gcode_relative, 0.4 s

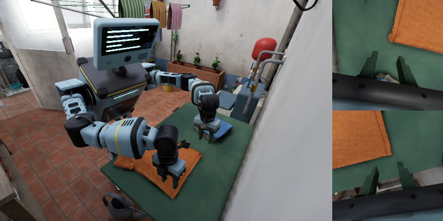R 698 -174 883, 11 1 -99, 99 12 11, 40. L 676 115 887, 10 1 -99, -99 -10 -10, 40. Base. Camera 897 -425 1409, -56 62 -55, 73 69 3

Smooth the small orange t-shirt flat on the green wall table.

T1 G91 G1 X-7.5 Y-0.8 Z-0.6
T2 G91 G1 X-7.2 Y-1.6 Z-1.7 A0.0 B0.0 C-0.5 S40.1
